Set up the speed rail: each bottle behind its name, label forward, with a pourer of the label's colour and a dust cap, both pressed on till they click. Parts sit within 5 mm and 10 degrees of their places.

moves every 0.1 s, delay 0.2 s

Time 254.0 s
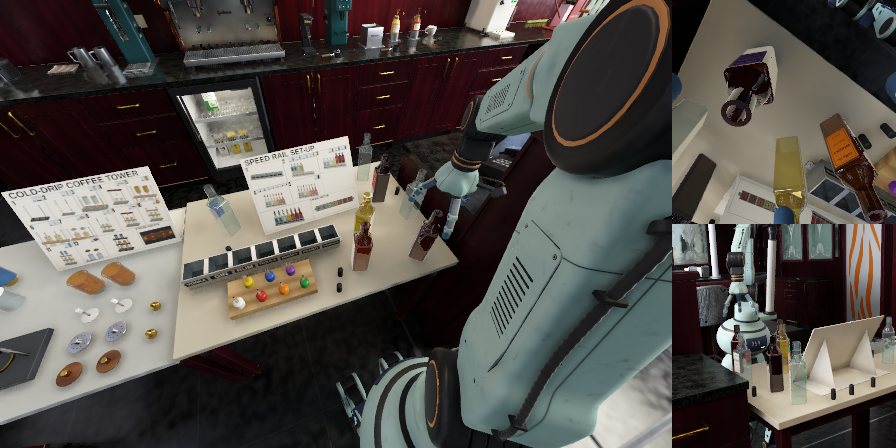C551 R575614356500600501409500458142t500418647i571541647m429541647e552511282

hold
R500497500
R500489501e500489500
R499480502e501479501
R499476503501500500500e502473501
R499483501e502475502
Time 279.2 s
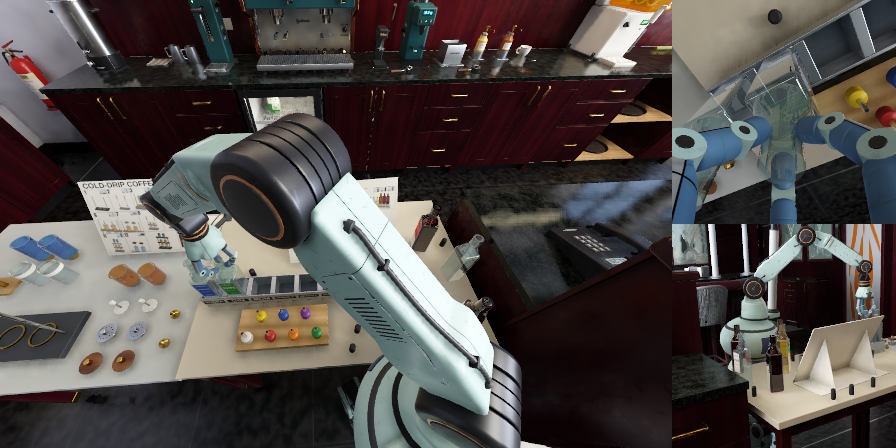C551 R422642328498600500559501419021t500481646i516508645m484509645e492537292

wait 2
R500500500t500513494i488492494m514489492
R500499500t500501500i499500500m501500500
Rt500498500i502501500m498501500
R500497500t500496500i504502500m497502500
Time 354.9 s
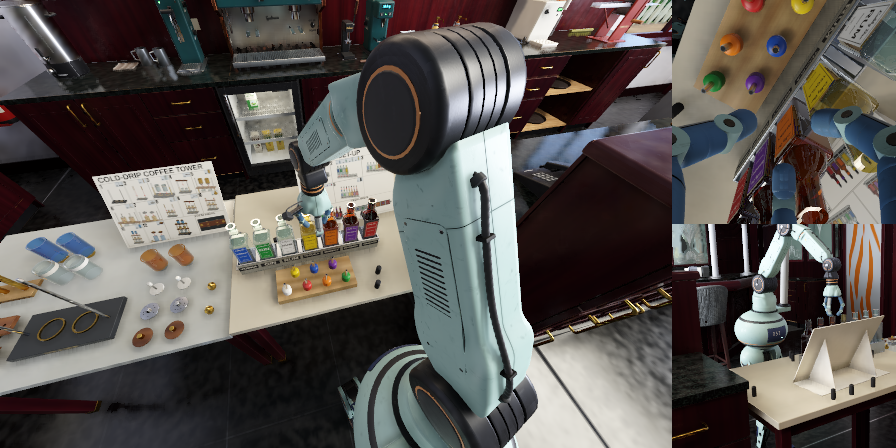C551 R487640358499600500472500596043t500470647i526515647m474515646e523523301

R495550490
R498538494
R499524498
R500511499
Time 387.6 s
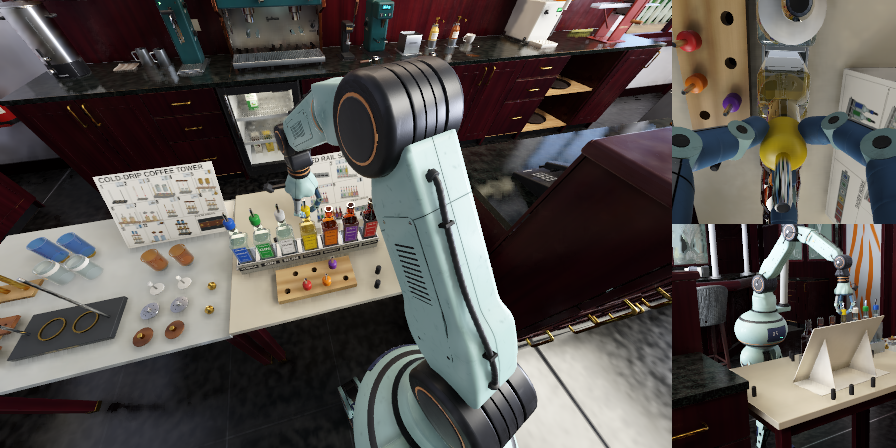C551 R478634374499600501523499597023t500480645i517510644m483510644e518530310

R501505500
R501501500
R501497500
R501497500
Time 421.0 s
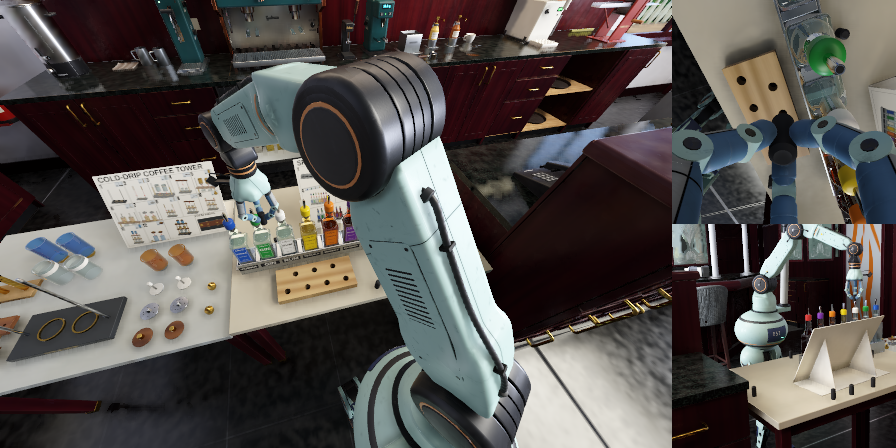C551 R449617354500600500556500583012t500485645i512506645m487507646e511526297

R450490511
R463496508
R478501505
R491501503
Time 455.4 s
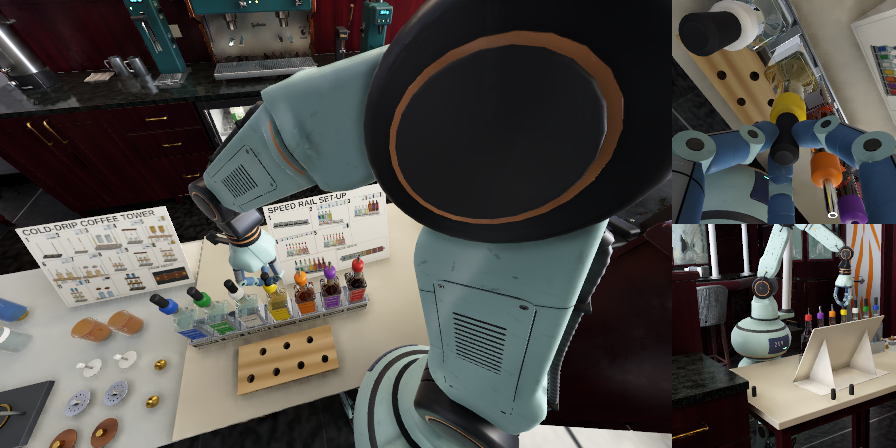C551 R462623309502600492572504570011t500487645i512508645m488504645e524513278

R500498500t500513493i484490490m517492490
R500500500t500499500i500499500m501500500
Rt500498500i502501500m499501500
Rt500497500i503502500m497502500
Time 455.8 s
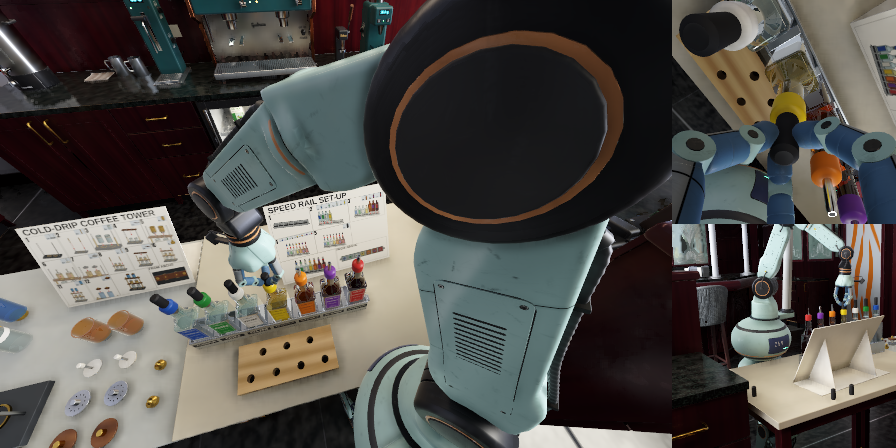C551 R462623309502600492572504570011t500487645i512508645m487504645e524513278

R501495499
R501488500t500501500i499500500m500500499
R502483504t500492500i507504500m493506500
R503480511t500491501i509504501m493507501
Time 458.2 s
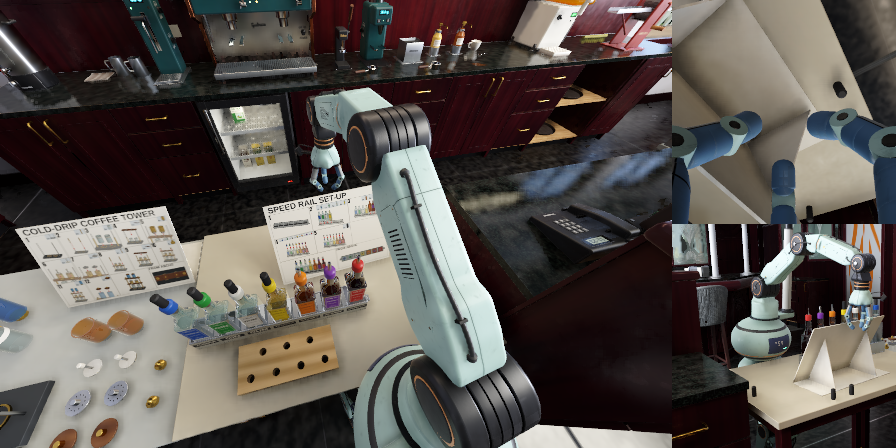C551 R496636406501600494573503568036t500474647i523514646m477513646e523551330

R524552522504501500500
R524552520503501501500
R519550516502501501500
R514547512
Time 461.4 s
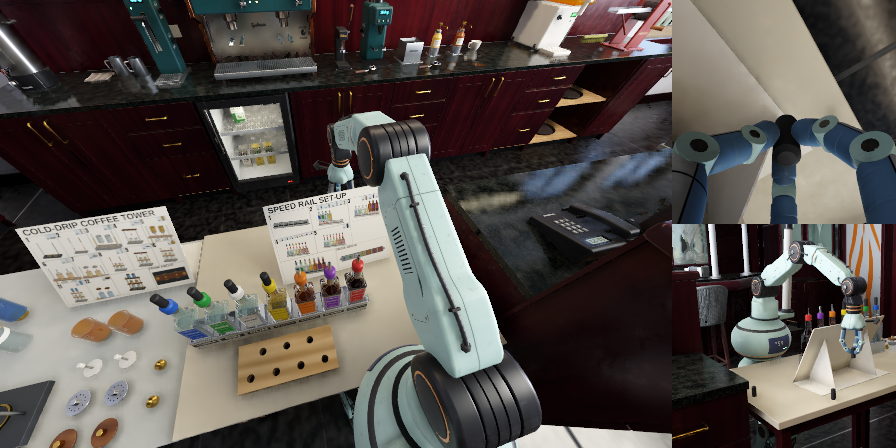C551 R506652412500600500575500566012t500488646i513507646m487508646e527558336

R481448473
R482452468
R483456461
R485464454
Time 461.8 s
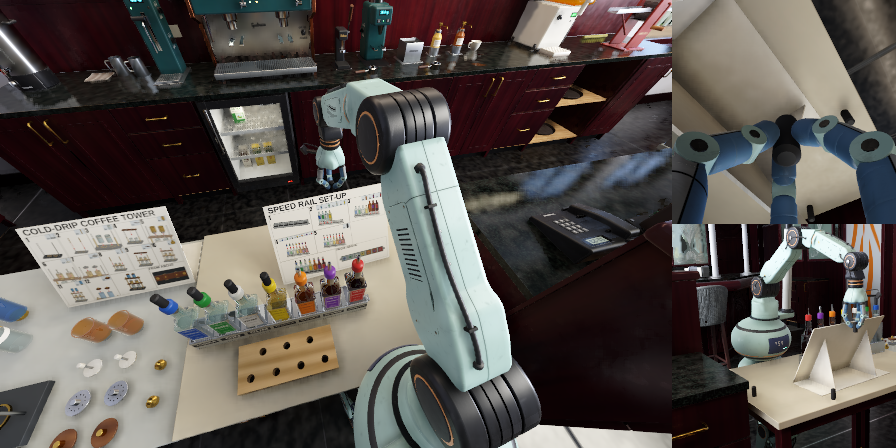C551 R497629401500600500575500566012t500488646i513507646m487508646e526542325

R486471448
R487476445i484493491m516491490
R489480443
R490485442
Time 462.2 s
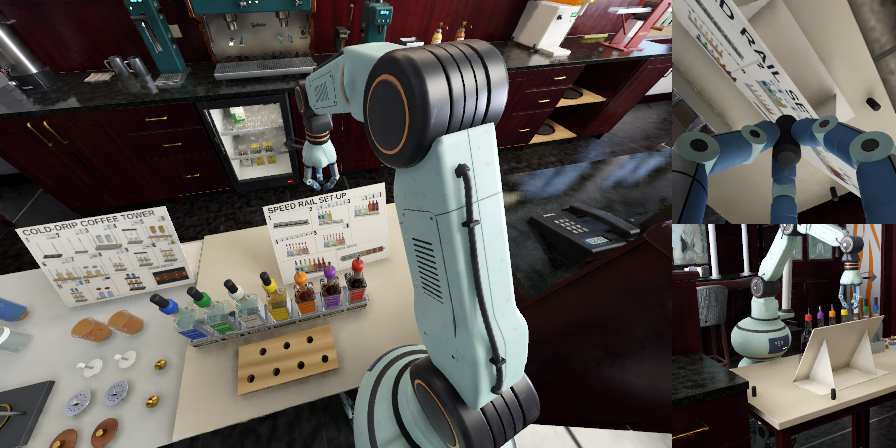C551 R491614380500600500575500566012t500488646i513507646m487508646e526526308

R490489440
R490493439
R491497439
R491500439
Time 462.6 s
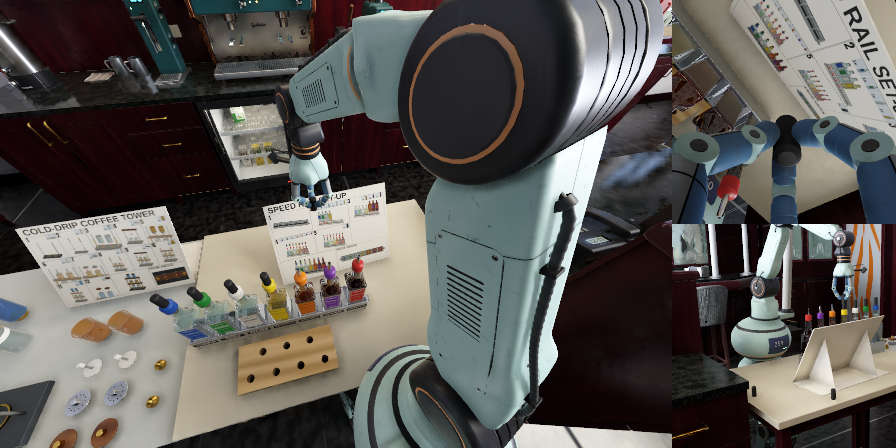C551 R487608354500600500575500566012t500488646i513508646m487508646e531515289

R491503439
R491505444500501500500
R492507450
R494509465499500500500
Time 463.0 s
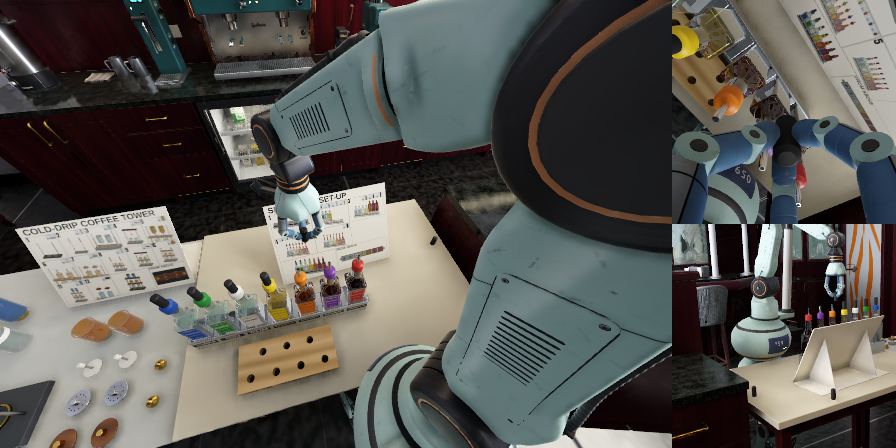C551 R483608328500600501576500565012t500488646i513508646m487508646e538509274

R496509480
R498506492
hold
hold
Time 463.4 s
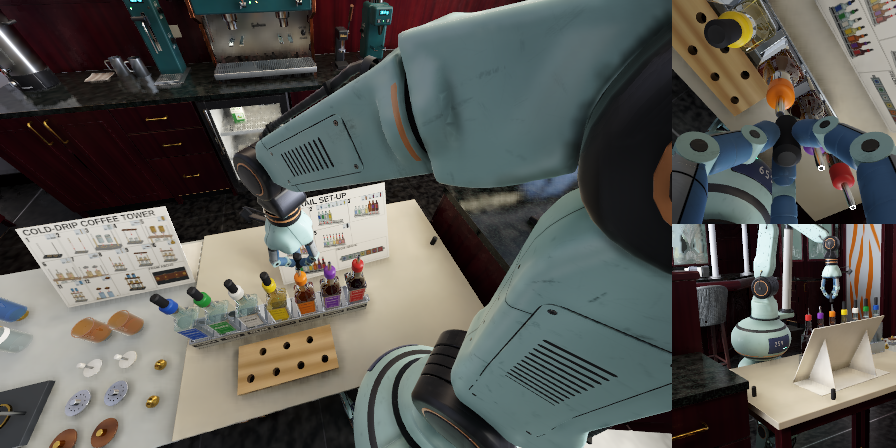C551 R482612315500600501576499565012t500488646i513508646m487508646e542507268

hold
R498500499t500517491i478488485m523488485
R497501499t500519489i475486482m526486482
R498502499m526486481
R498503499
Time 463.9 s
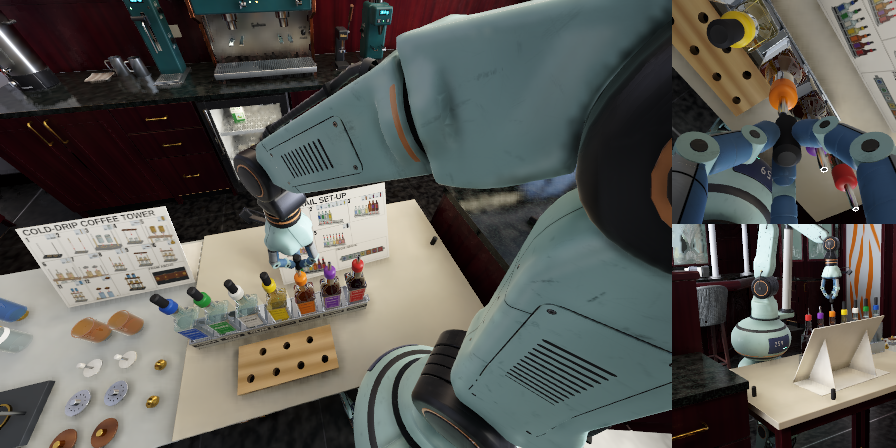C551 R481612314500600500576500565012t500488646i512508646m487508646e541507268

R499504499
R500505500
R500508500
R500511500
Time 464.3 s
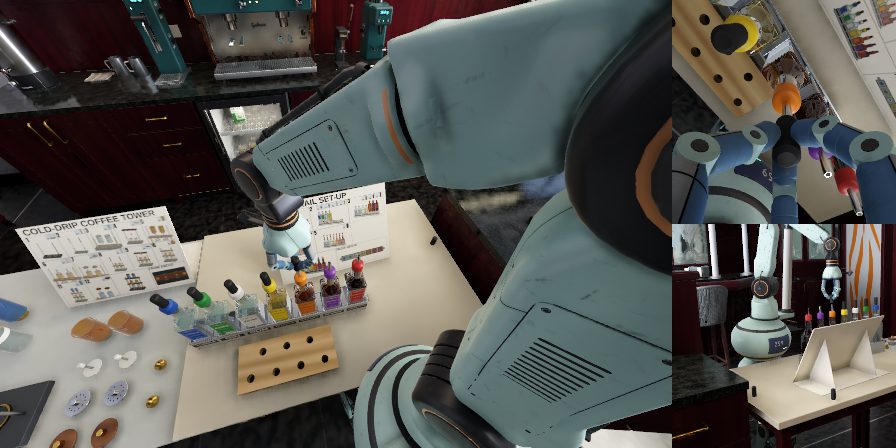C551 R480613314500600500576500565011t500488646i512507646m487508646e541508268

R500514500
R500518500
R500520500
R501521500
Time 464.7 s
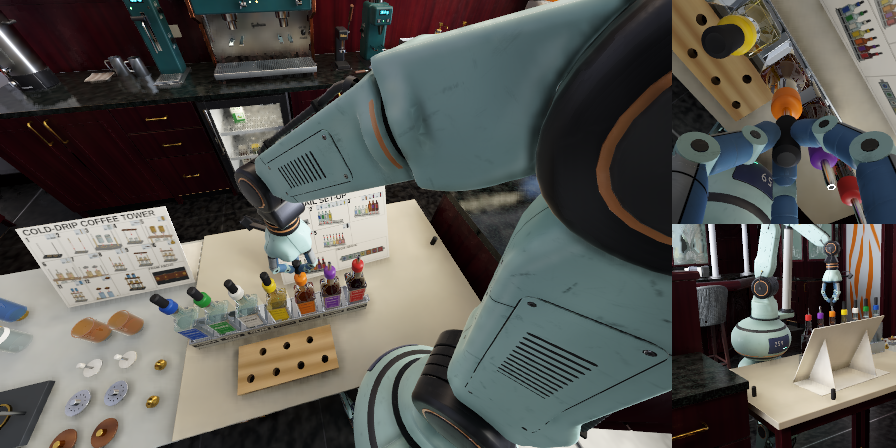C551 R480618314500600500576500565011t500488646i512507646m487508646e539508270

R501517499
R501514499t500521488i475486482m526485482
R500514500t500523485i471484478m529483478
R500512499t500524485i471483478m530482478
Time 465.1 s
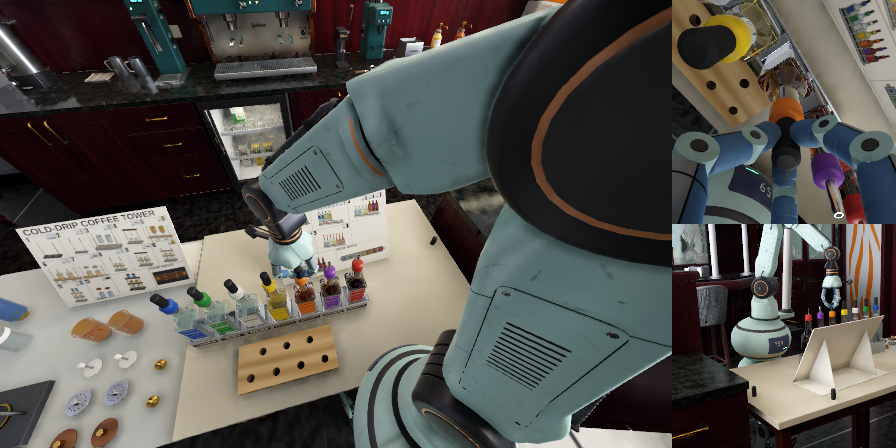C551 R480624314499600500576500565011t500489645i512507645m487508645e535509273

R500507499i471484478
R500501499t500524485
R500498499
R500495499
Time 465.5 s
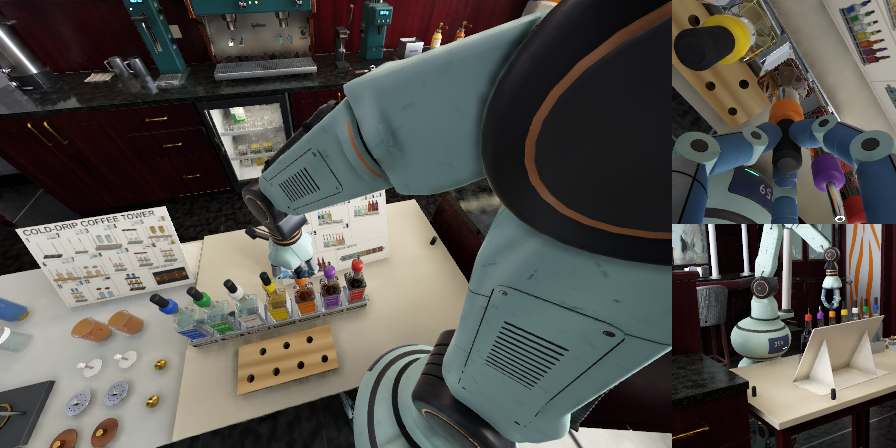C551 R480624314500600500576500565010t500489645i512506644m487508645e535509273

R500495500
Rt500524484i470484477m531481476
hold
Rt500523485i471485478m530482477
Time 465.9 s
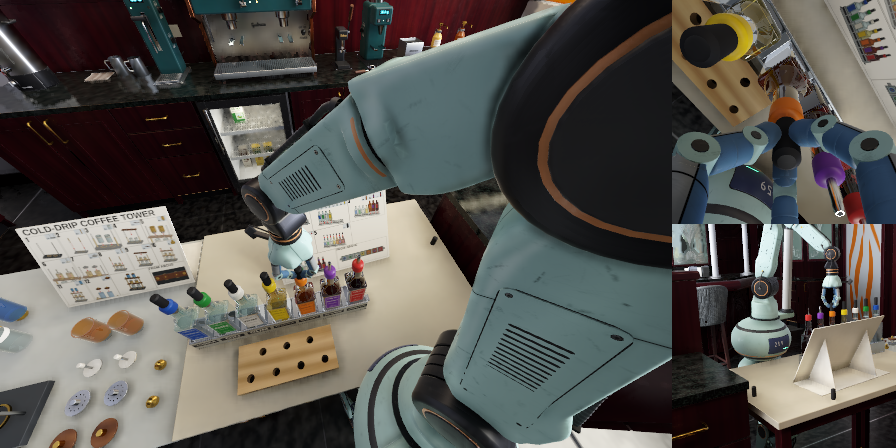C551 R480623314500600500576500565011t500489646i512506645m487508646e536509272

hold
Rt500522486i472486479m529483478
Rt500517490i479489486m522487485
R500499500t500506497i492496496m508495496
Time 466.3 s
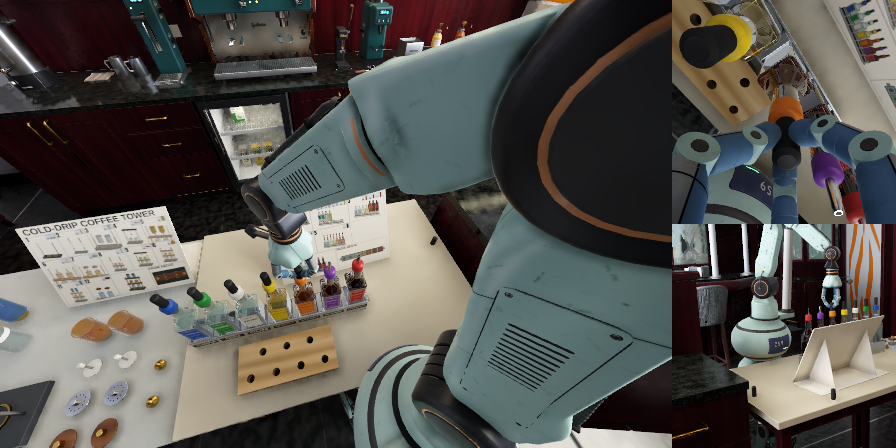C551 R480623314500600500576500565011t500489646i512506645m487508646e536509272

R500501500t500499500i501500500m499500500
Rt500497500i502501500m497501500
Rt500496500i504502500m496503500
R501495499t500497499
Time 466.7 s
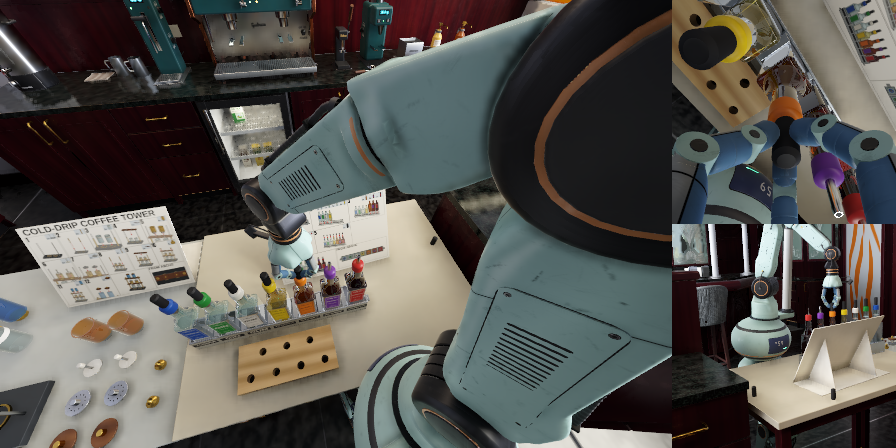C551 R480624314500600500576500565013t500487646i513506646m486509646e536509272

R501488500t500494499i504503500m496503500
R502482504t500491500i506505500m495502500
R503480511i505505501
R506482525i504504501
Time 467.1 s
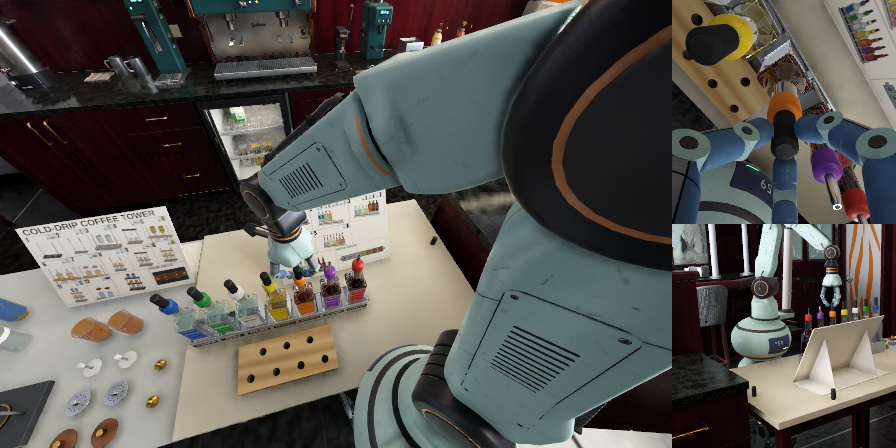C551 R480621314500600500576500565022t500482646i517508646m482511646e537509271

R511485539m498501501
R514488551t500499500
R515490556
R516494559
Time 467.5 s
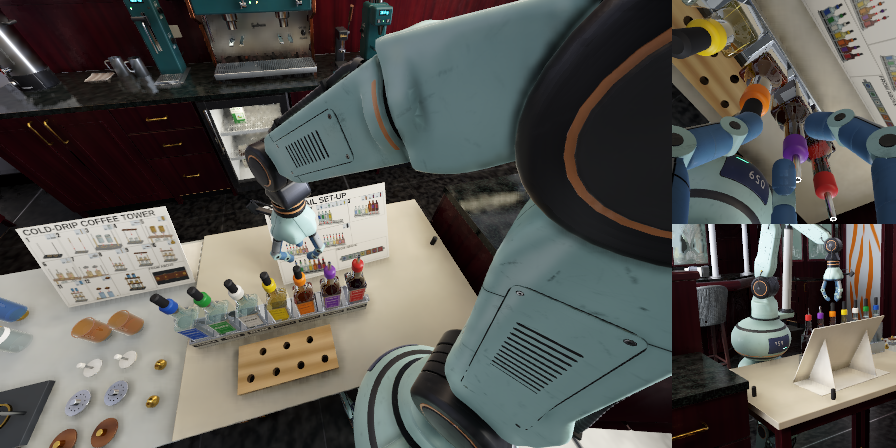C551 R483613324500600500576500565035t500475646i522513646m478513646e538508272

R517498559i501500500
R518504559
R518510559501499500500
R518514558
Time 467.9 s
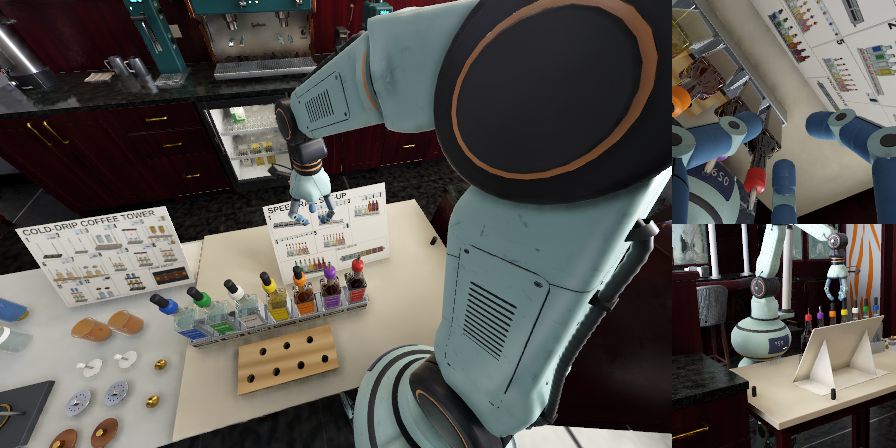C551 R490610349500600499576501565036t500474646i522513646m477513647e534512283

R518516558
R519517558
R520517557
R521520555
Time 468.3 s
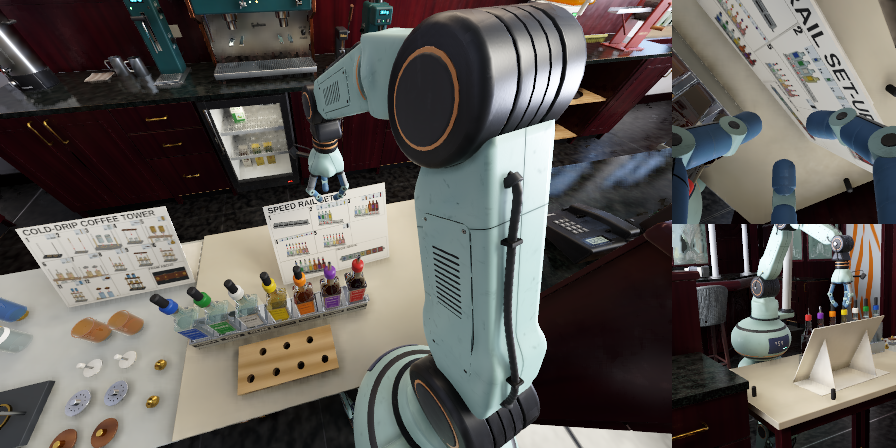C551 R498615375499600499575501566037t500474646i523513646m477513647e530521301

R522524552
R524532548
R525539542
R527545535
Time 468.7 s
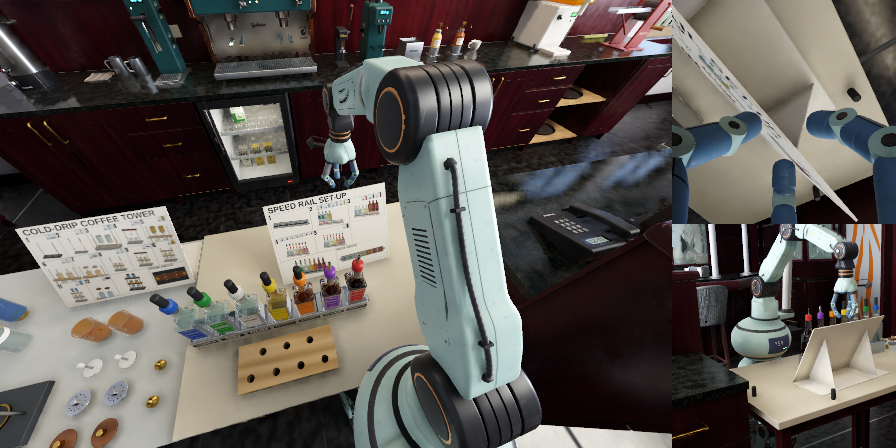C551 R507623398500600499575501566037t500474646i523513647m477513647e530534319

R528547529
R529550525
R528550522
R529551519
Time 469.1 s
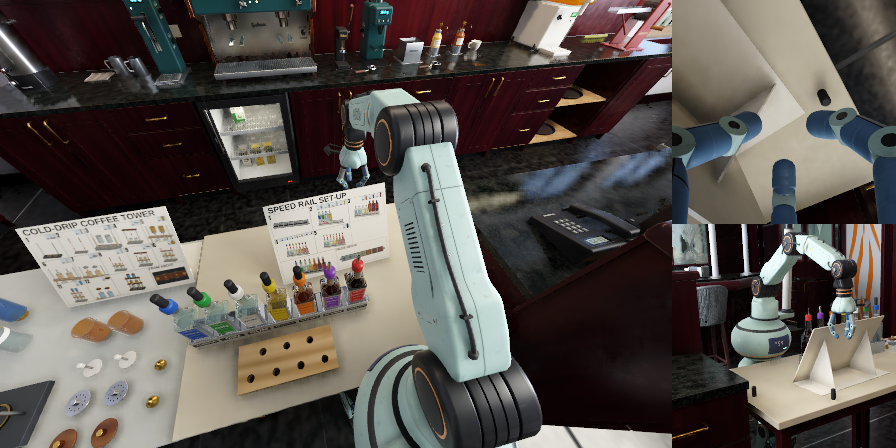C551 R519641414500600499575501566037t500474646i523513647m477513647e534551333

R528552517
R523551514
R517548510
R509535505
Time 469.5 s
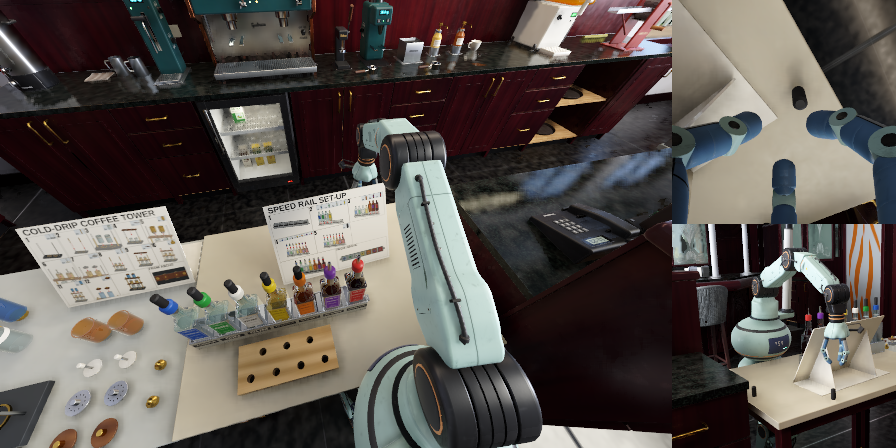C551 R531663423500600500575500566037t500474646i523513647m477513647e539568343

R504522501
R501510500
hold
hold
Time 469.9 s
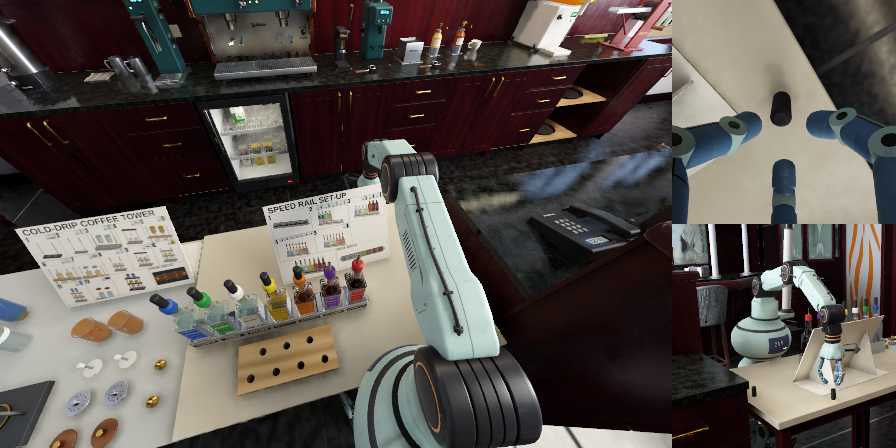C551 R536678426500600500575500566037t500474646i523513646m477513647e542580347

hold
R500506499
R499513499t500505500i495497500m506497500
R499520499t500511500i490494500m511494500
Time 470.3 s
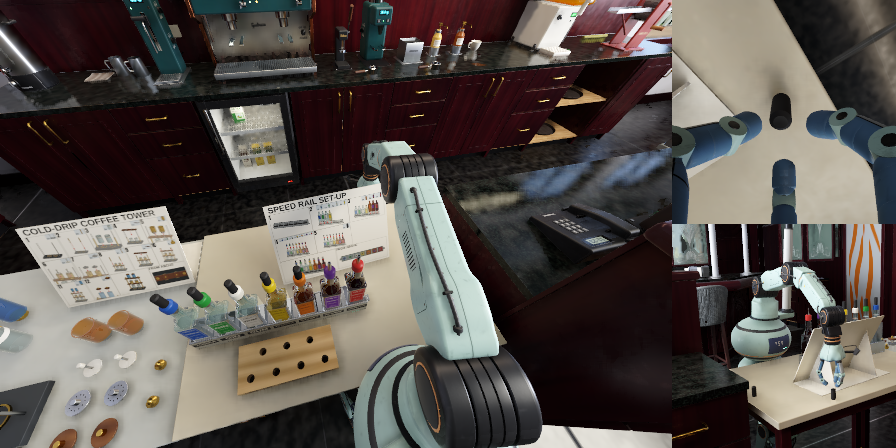C551 R536680426500600500575500566037t500474646i523513647m477513647e542581347

R499522499t500511500i490494500m511493499
R500517499t500501500i498499499m503498499
R500511499t500505498i492496496m508495496
R500505500t500509496i487493493m513493493
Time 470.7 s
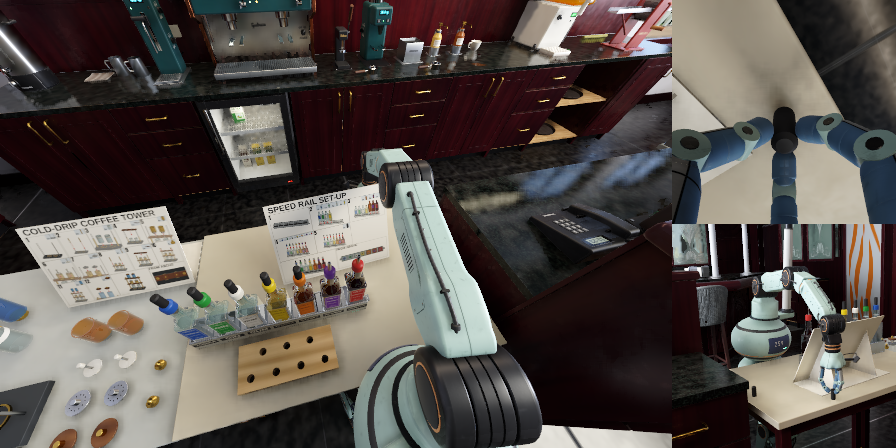C551 R536688425500600500575500566017t500484646i515508647m486508647e541586347

Rt500513494i484491491m516491491
Ri485492492
hold
R500500500
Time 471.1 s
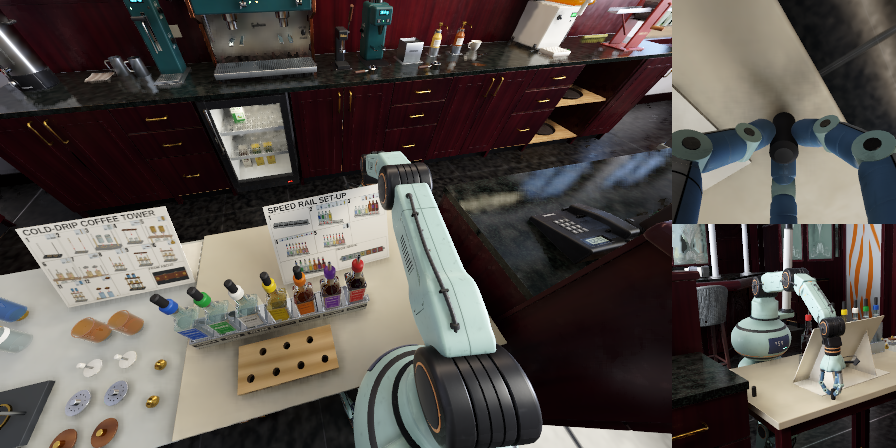C551 R536690425500600500575500566013t500485645i513507645m488506645e541587348

R500494500
R500486500
R498472499
R495460496
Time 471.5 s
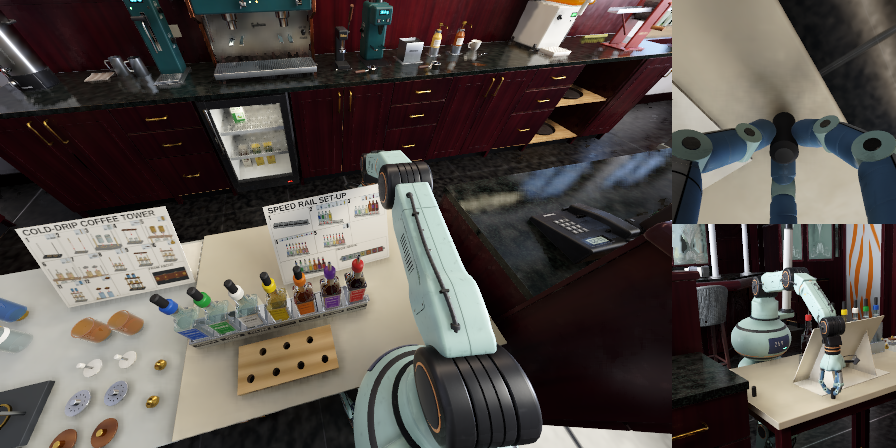C551 R536688425500600500575500566013t500485645i513507645m488506645e541587348

R490449491
R485445487
R481443484
R480444483
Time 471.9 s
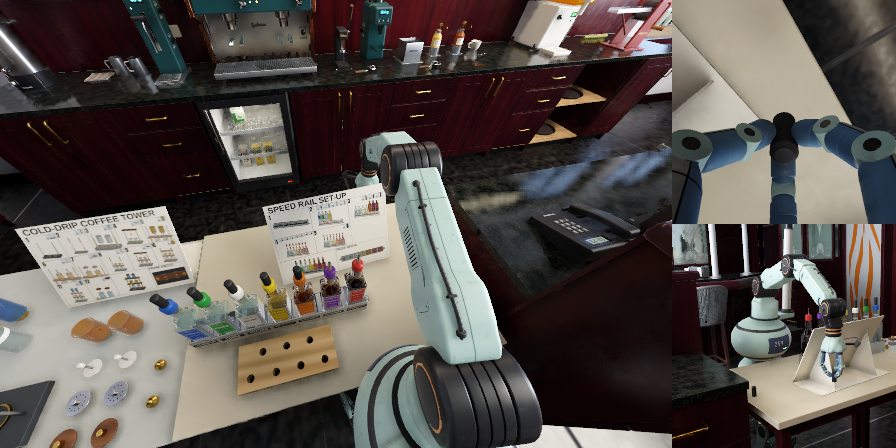C551 R533670422500600501575500566013t500485645i513507645m488506645e540573344

R480444482
R479445481
R480445478
R481448474
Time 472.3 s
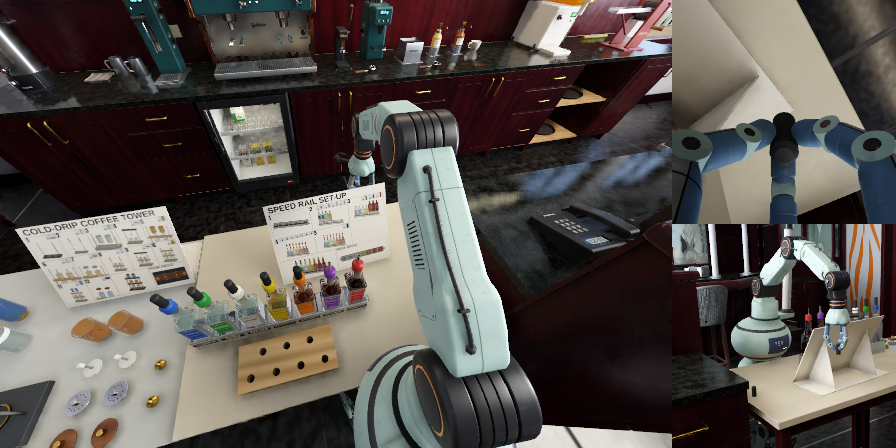C551 R524645415500600501575499566013t500485645i513507645m488506645e537553335

R482452468
R482456460m515493492
R483464453
R485471448
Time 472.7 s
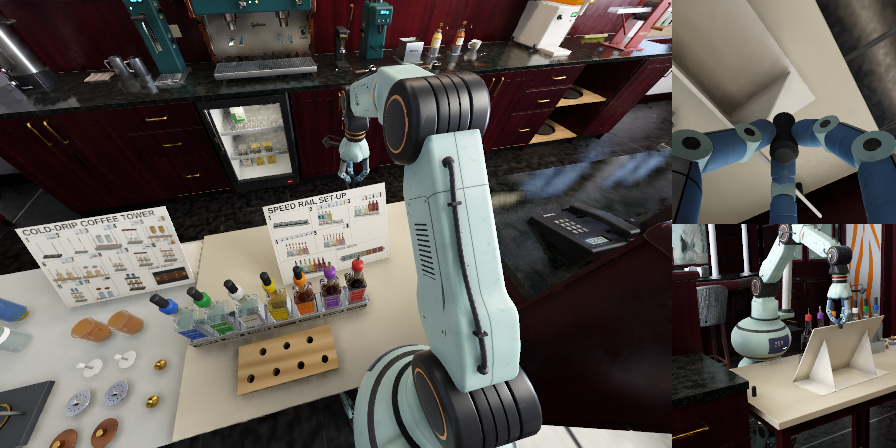C551 R516623402500600501575499566013t500485645i513507645m488506645e534537323

R487477444
R489480442
R489484441
R489489440
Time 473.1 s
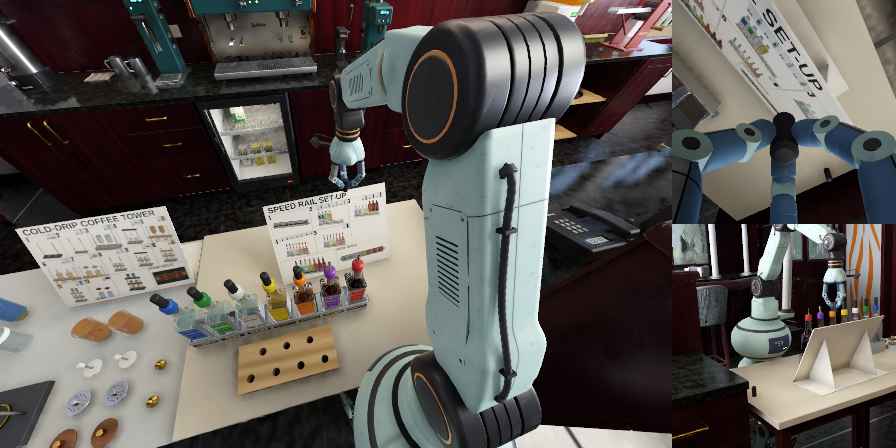C551 R510611379500600501575499566013t500485645i513507645m488506645e535521303

R489494439
R489497438
R490501439
R490504439
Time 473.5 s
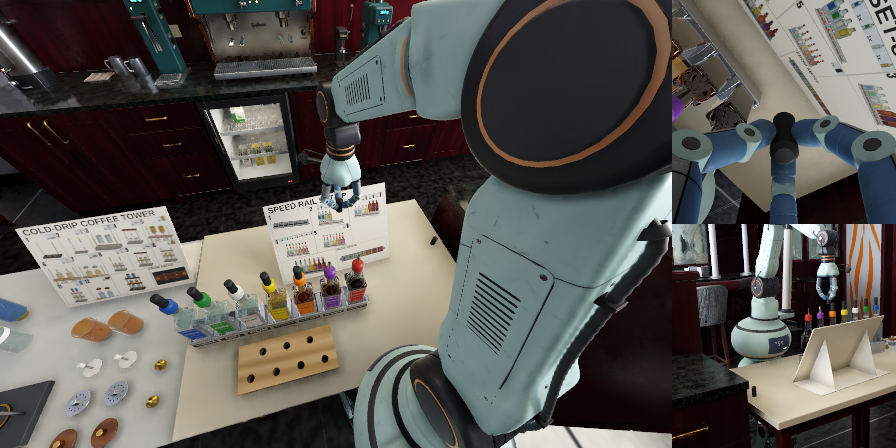C551 R505607353500600501575499566013t500485645i513507645m488506645e539511282

R490506444
R491508449
R493509465
R496509480
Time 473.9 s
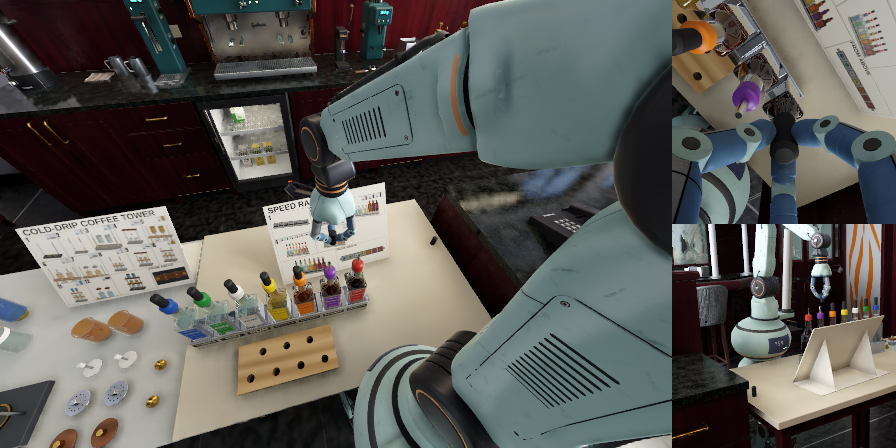C551 R501609327500600501575499566013t500485645i513507645m488506645e546507265

R498506492i486491492m516494491
R499502498499500500500
hold
hold
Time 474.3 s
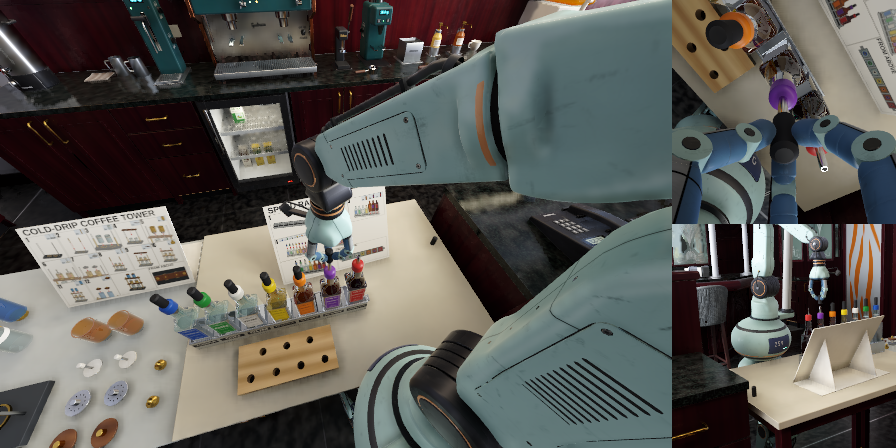C551 R500612319500600501575500566013t500485645i513507645m489507645e549506261

R500501500t500513494i481490489m518491489
R500502500t500521488i472485480m527485480
R500504500t500523486i469484476m529484476
R500505500t500523486m529483476
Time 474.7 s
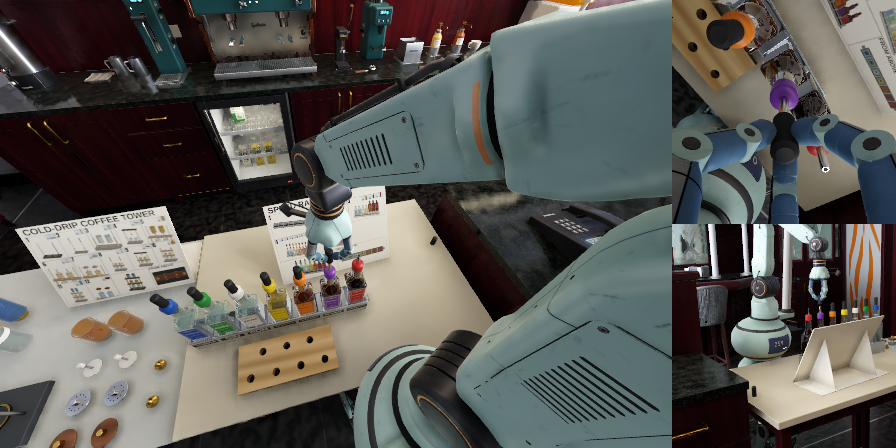C551 R500612319500600500575500566012t500485645i513507645m489507645e549506262

R500508500m529484476
R500512500
R500516500
R500518500
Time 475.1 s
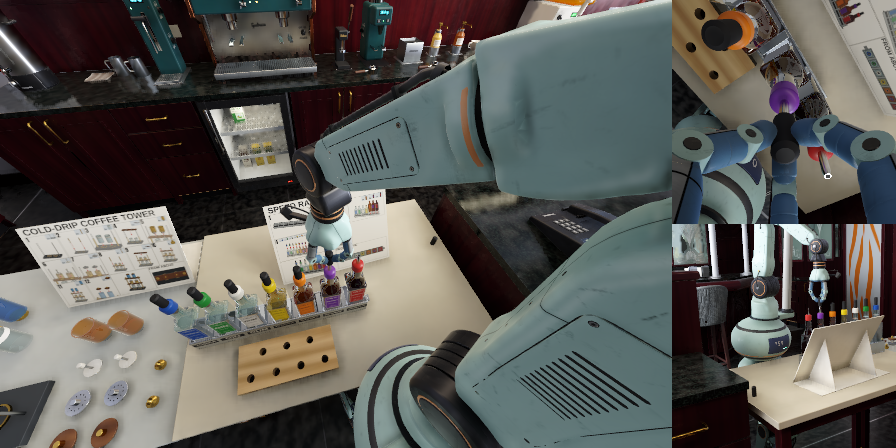C551 R500615319500600500575500566011t500486645i513507645m489506645e548506263

R500520500
R500520500
R500516500
R500515500
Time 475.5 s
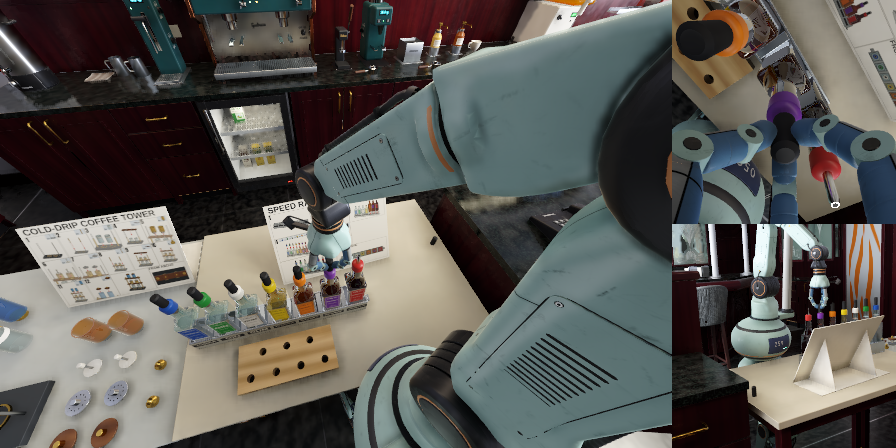C551 R500622319500600500575500566011t500486645i513507645m489506645e544507267

R500514500t500523486i470484478m528483478
hold
R500508501
R500502501
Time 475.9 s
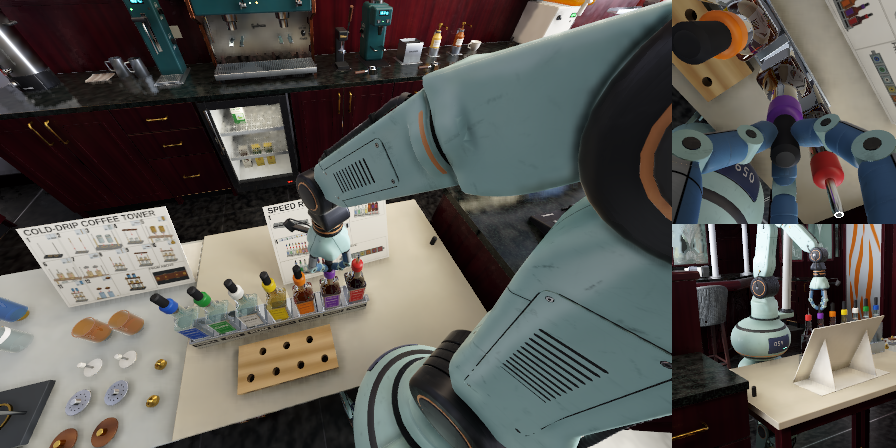C551 R499624320499600501575500566011t500486644i513507644m490506644e543507268

R500499501
R500497501
R500497500
R500497500
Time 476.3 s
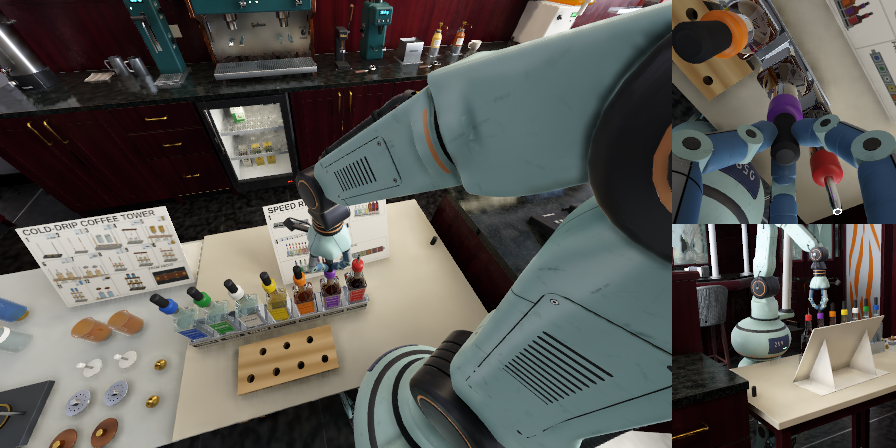C551 R500623319500600500575500566011t500486645i513507645m489506644e544507267

Ri470483476m529484477
hold
R500498500t500518490i477486483m523488483
R500499500t500506497i491495495m509496495
R500501500t500499500i501501500m499500500
Rt500497500i502502500m497501500
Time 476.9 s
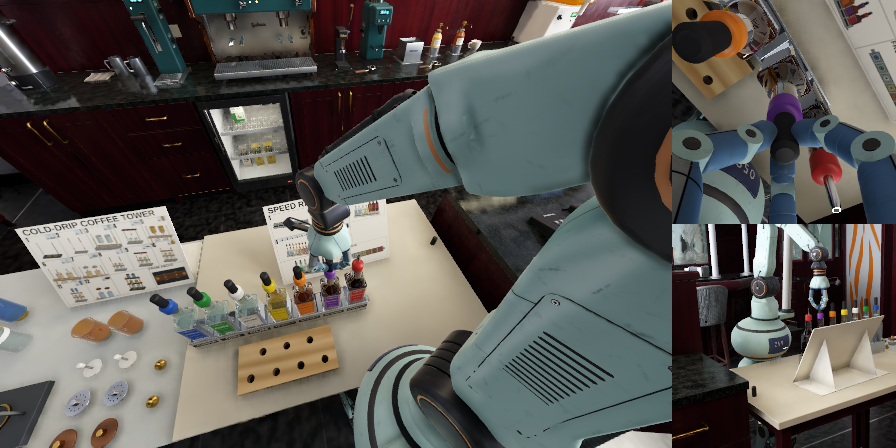C551 R500623319500600500575500566012t500486645i513507645m489505645e544507267

Ri502501500m498501500
R500495500
R501488500t500495500i505503500m494504500
R504482502t500492501i507504501m492506501
R509479505
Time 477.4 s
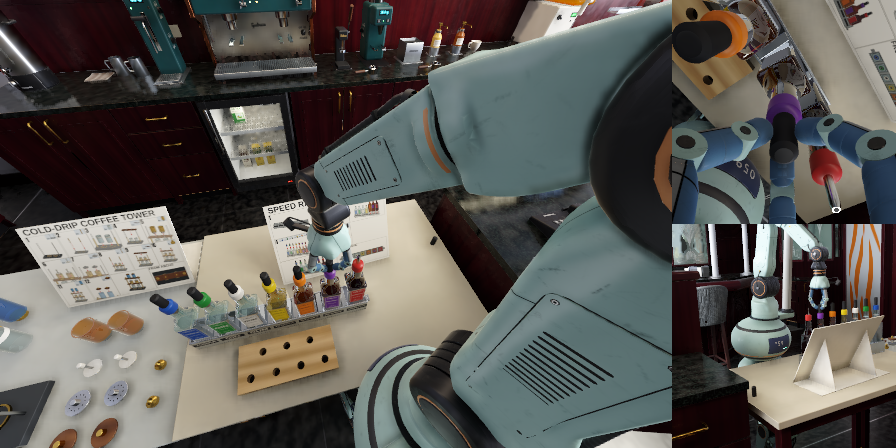C551 R500622319500600500575500566018t500482645i515509645m486507645e544507267

R521479513
R534483521500501500500t500498501
R544490527i502501500
R549496531500501499500
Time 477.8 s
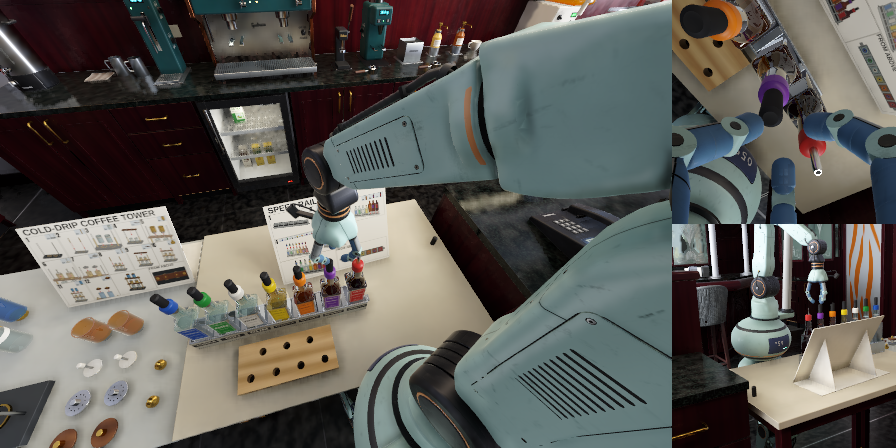C551 R504614322500600500575500566033t500475646i521512646m478512646e548506262

R551507532
R550518531500501499500
R548527530
R546532529501501499500
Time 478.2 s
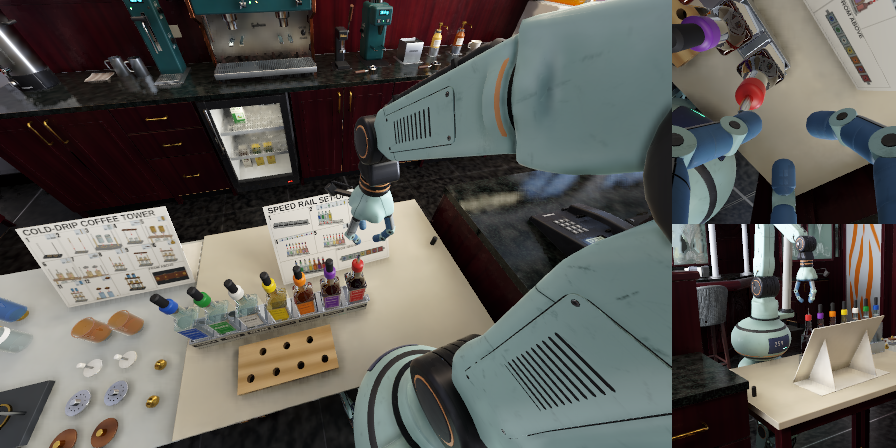C551 R524612335499600500576501565036t500474647i523513646m478512646e547507263

R544535528
R543536527
R544536528500501499500
R545534528
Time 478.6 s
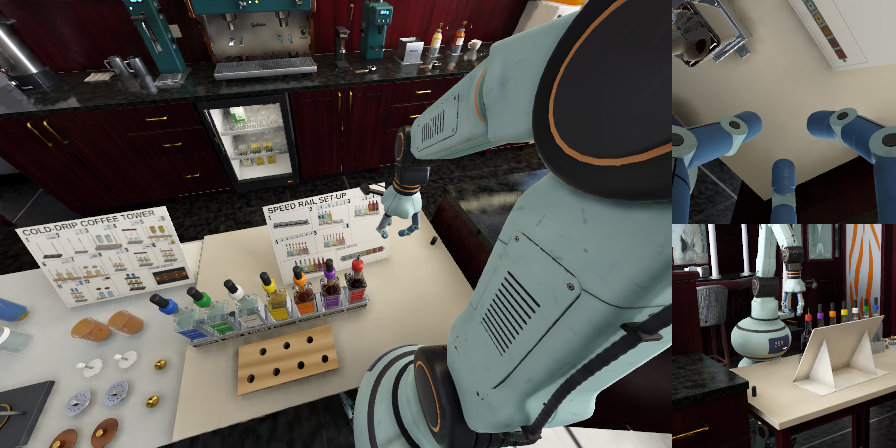C551 R544625347499600500577501564036t500474647i523513646m478512646e546509279

R546533529
R546532529501501499500
R547532529
R545532528
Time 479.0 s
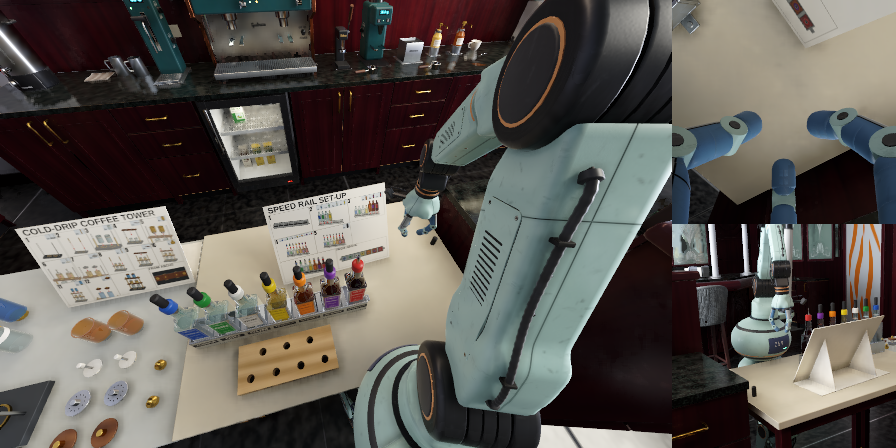C551 R563639360499600499578501563036t500474647i523513646m478512646e552517298

R544535528501501499500
R544537528
R542539526
R539541525
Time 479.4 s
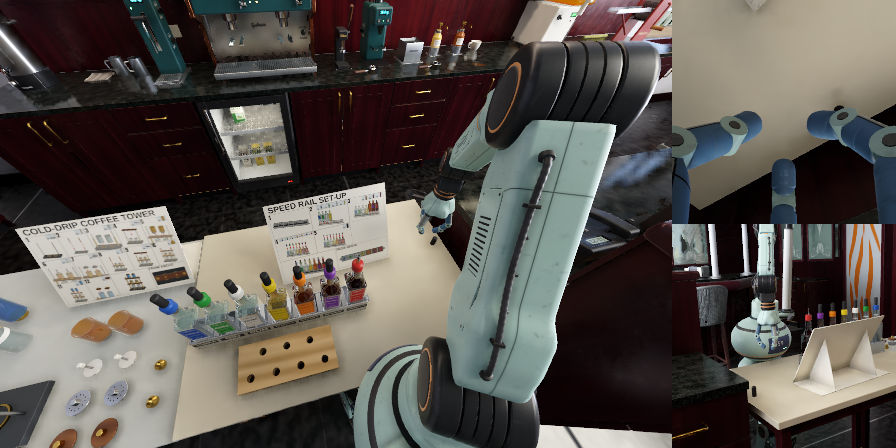C551 R583653372500600499579501562036t500474647i523513646m478512646e563529315

R534542522
R527540517501501500500
R517532511
R507522505501500499500
